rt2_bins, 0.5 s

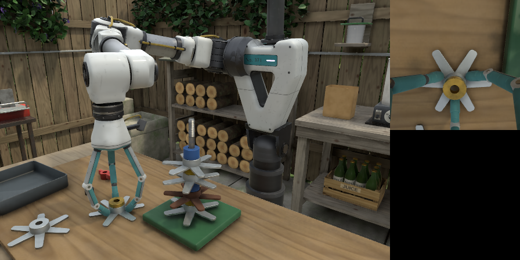R 596 -17 25, 0 0 -100, 42 91 0, 39, tips 0 -26 199, 22 13 199, -22 13 199. Base. Camera 873 512 376, -67 -68 -29, -71 70 -1

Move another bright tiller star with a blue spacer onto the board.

0 126 131 180 128 128 128 181 128 127 128 128 129 128 127 129 128 128 128 128
